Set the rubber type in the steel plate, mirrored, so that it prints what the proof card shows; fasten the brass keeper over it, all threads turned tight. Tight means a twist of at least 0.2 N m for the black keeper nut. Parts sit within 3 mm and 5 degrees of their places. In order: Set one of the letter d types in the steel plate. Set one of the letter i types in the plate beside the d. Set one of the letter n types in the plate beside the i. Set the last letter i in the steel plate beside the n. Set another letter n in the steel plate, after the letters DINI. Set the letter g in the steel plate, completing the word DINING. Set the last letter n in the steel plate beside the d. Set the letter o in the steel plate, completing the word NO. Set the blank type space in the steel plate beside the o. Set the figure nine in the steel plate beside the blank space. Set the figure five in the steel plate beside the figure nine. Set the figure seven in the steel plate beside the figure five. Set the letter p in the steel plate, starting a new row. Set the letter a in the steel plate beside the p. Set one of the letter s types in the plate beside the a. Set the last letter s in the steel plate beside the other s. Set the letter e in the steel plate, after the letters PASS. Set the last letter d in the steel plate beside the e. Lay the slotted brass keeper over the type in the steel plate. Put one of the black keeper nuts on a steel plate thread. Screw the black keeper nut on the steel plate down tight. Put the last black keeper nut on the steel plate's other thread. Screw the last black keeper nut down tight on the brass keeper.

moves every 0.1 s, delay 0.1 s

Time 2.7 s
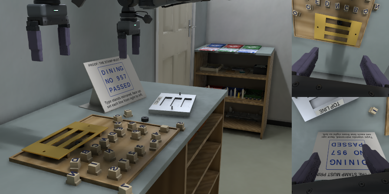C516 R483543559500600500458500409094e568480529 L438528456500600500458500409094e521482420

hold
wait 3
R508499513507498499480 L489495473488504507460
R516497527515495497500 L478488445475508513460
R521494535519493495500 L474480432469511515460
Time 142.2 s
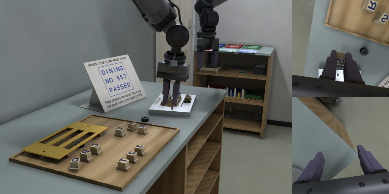C516 R570566620500600500587500549074e624470662 L519573502490600503405490530020e485473443

L524500559500498501500e498515590
L525500559500498501500e501497599
L524500557500498502500e507486595
L522501553500498502500e516489578
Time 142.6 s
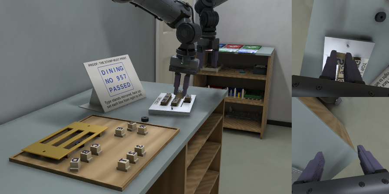C516 R570566620500600500587500549074e624470662 L530573527488599503404488526020e483479482

L518511539e518501548
L512521524501499500500e515510523
L505522510
L501517503
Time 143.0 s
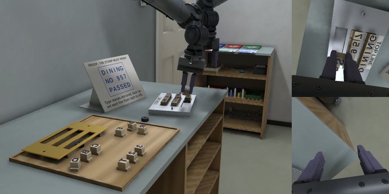C516 R570566620500600500587500549074e624470662 L538578545486599503404486524020e491478506

L500509500
hold
hold
hold
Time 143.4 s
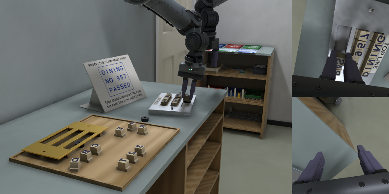C516 R570566620500600500587500549074e624470662 L538582546486599504404486524020e492481506

L500502501
L500504502
L502504501
L503502500499500499500
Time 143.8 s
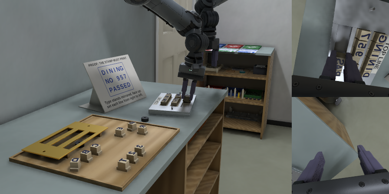C516 R570566620500600500587500549074e624470662 L538583546486599504404486524020e492481506

L502502500498500494500
L501504500497500489500
L500504501498500490500
L500503501499500494500
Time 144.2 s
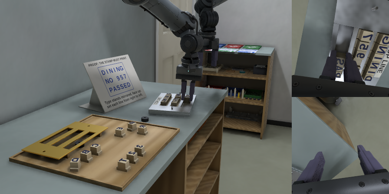C516 R570566620500600500587500549074e624470662 L538585546497600500403497524020e491481503

L500502501
hold
L500501500
hold
hold
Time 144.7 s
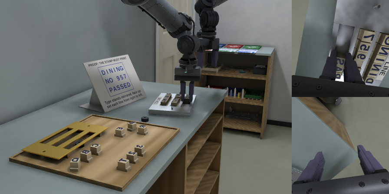C516 R570566620500600500587500549074e624470662 L538586547500600500403500524020e490481502

hold
L500500500500500500510
L500500500500500500509
hold
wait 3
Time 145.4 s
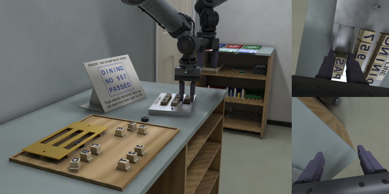C516 R570566620500600500587500549074e624470662 L538586546500600500403500524029e490481501

L499495500
L499486500
L494481493500506500500
L484480479500515500500e482477483
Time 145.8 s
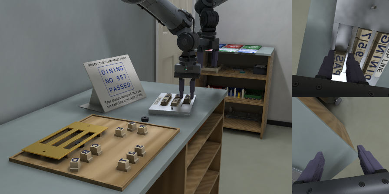C516 R570566620500600500587500549074e624470662 L538582546500600500403500525029e490480501

L473485467500525500500e478472472
L467493460500532500500e478472463
L467499459500536500500
L469500461500537500500e488485454
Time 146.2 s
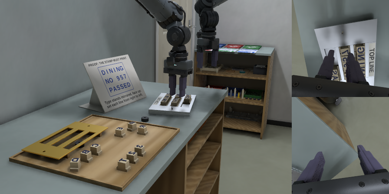C516 R570566620500600500587500549074e624470662 L526577532500600500421500561029e481469490

L471500464500537500500e494495447
L473500465500537500500e499499444
L473500466500537500500e502496448
L472501466500537500500e506496450
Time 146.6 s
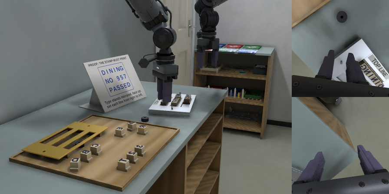C516 R570566620500600500587500549074e624470662 L513576516500600500465500594029e477465468

L471500466500538500500e507492452
L471500464500538500500e510491454
L469500462500537501500e511488458
L468500461500536501500e515491458
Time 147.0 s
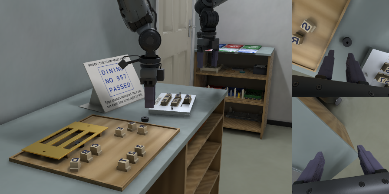C516 R570566620500600500587500549074e624470662 L500576500500600500521500598029e480462446

L470502463500531500500e515492463
L475507468500524500500e515499471
L482511479500517500500e510504484
L492513490500509500500
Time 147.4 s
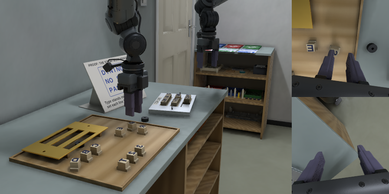C516 R570566619500600500587500549074e624470662 L488578485500600500559500581029e487459430

L497510497500504500500
hold
L500501500
hold
hold
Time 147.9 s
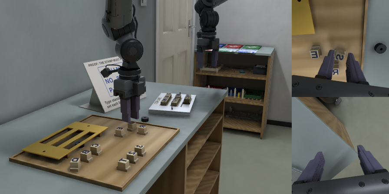C516 R570566620500600500587500549074e624470662 L487582484500600500564500577029e487460430

L501506500500497500500
L500512499500495500500
L500512499500496500500
L500508500
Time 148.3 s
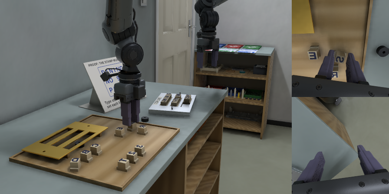C516 R570566620500600500587500549074e624470662 L487585484500600500560500580029e487462430

L500505500
hold
hold
L500499500500500500484
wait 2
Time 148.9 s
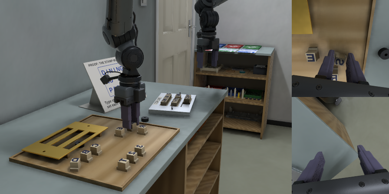C516 R570566620500600500587500549074e624470662 L487587484500600500559500580029e487463431

hold
hold
hold
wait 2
L500490500500500500490
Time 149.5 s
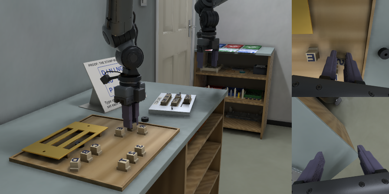C516 R570566620500600500587500549074e624470662 L487587484500600500559500580020e487463431

L501479501500499500500
L506469507500493500500
L515466517501486500500
L526478530502475499500
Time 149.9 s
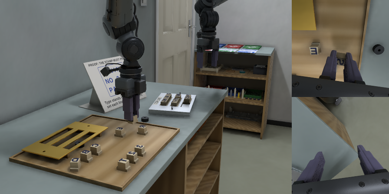C516 R570566619500600500587500549074e624470662 L488578485500600500556500583020e488460428

L534493540502466499500e489512525
L536500542502463499500e488518532
L534500539503462499500e492520530
L531500535503461500500
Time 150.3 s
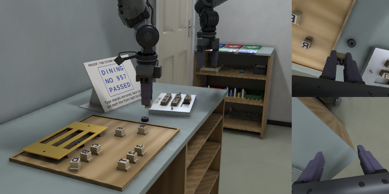C516 R570566620500600500587500549074e624470662 L501573500500600503514497599020e485463436

L530500534503461500500
L529500534503461501500
L529500534502461501500
L530500535502461501500e502526551
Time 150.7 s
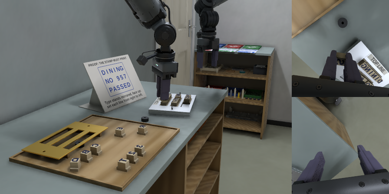C516 R570566620500600500587500549074e624470662 L514573515496600507457492590020e483474450

L530500536502461502500
L532500538501463502500
L534501538501465502500e515516573
L527510531501472502500e512502566
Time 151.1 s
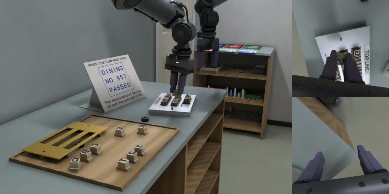C516 R570566620500600500587500549074e624470662 L528573531490599506415489552020e487486474

L517521520500481502500e510498547
L508523509500490500500e506497526
L503517502e502498509
L500509500
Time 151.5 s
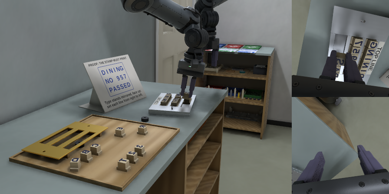C516 R570566620500600500587500549074e624470662 L537580541486599503404486524020e491486496

hold
hold
L500500500
hold
L500502501
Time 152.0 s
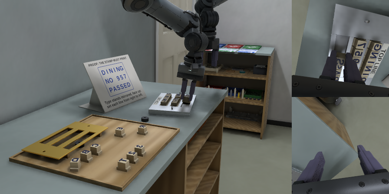C516 R570566620500600500587500549074e624470662 L537582541487599503404486524020e491486496

L500504501
L502504501
L503502500
L502502499499500495500
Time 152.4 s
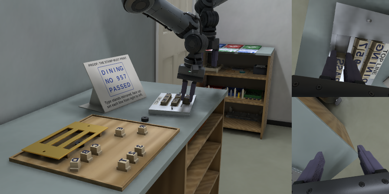C516 R570566620500600500587500549074e624470662 L537584541487599503404486524020e492487496

L501504499497500489500
L500505500498500490500
L500503501499500494500
L500502501
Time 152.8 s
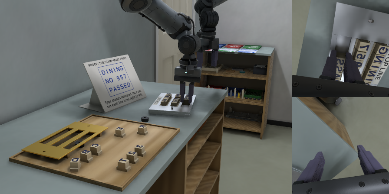C516 R570566620500600500587500549074e624470662 L537585541498600500403498524020e490486493

L500502501500500499500
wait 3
L500500500500500500510
L500500500500500500509
hold
hold
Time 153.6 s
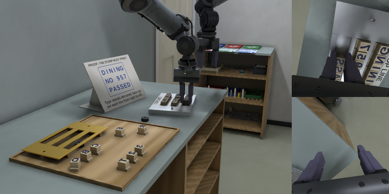C516 R570566620500600500587500549074e624470662 L537586542500600500403500524020e490486492

hold
hold
hold
hold
L500495500
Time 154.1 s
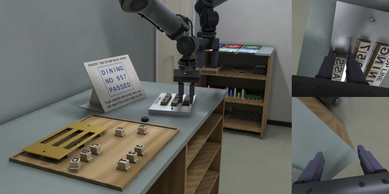C516 R570566620500600500587500549074e624470662 L537586542500600500403500524029e490486492

L499486500
L493480493
L481480477500501500500
L470486462e480478458
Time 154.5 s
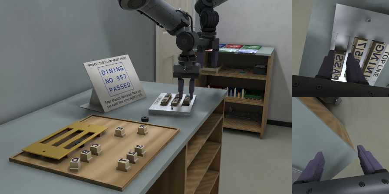C516 R570566620500600500587500549074e624470662 L536580541500600500403500524029e488484491

L462494452500502500500
L460498450500503500500
L459500449500503500500
L459501449500503500500e501476437
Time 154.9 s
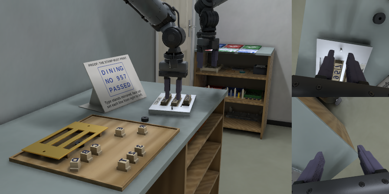C516 R570566620500600500587500549074e624470662 L520577521500600500404500527029e481475467

L459500448500503500500e507475441
L459500449500503500500e511475443
L459500449500503500500
L459500449500503500500
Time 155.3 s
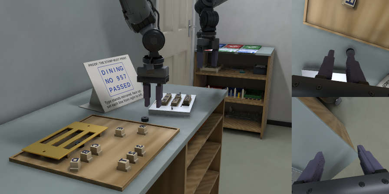C516 R570566620500600500587500549074e624470662 L502577499500600500405500531029e483464440

L459500450
L463502455500502500500
L470505463
L479509474499501501500e505496492
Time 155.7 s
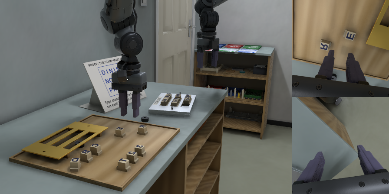C516 R570566619500600500587500549074e624470662 L485577477500600500406500535029e491457422

L489513486499501501500e499501502
L495512496
L500507499
L500502500500500500500
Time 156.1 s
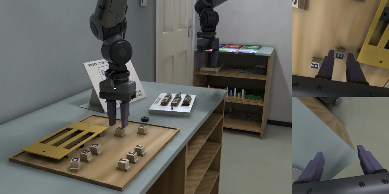C516 R570566620500600500587500549074e624469662 L478582470500600500407500536029e492457421

hold
hold
hold
L500506500500504500500
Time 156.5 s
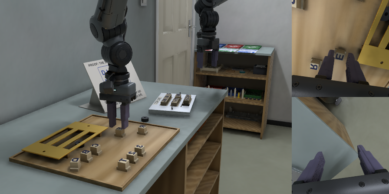C516 R570566620500600500587500549074e624469662 L478582470500600500407500536029e492457421

L500511500500508500500
L501511500500506500500
L500508499
L500505500
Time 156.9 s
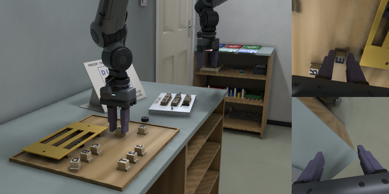C516 R570566620500600500587500549074e624469662 L479586470500600500410500543029e492459423

hold
L500500500
L500499499500500500484
hold
L500500500
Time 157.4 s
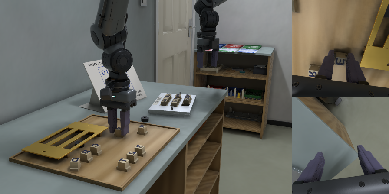C516 R570566620500600500587500549074e624469662 L479587470500600500410500543029e491460423

hold
hold
hold
hold
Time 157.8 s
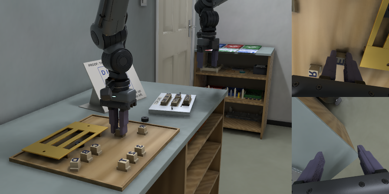C516 R570566620500600500587500549074e624469662 L479587470500600500410500543020e491460423

hold
L500491500500500500490
L501481501
L504470506
L511465514500499500500
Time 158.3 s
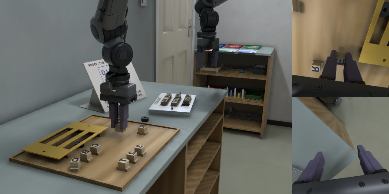C516 R570566620500600500587500549074e624469662 L479581470500600500410500543020e492458421

L524476528501498501500e496494503
L535492540501497502500e486504519
L540499547501496502500
L540500548501496502500
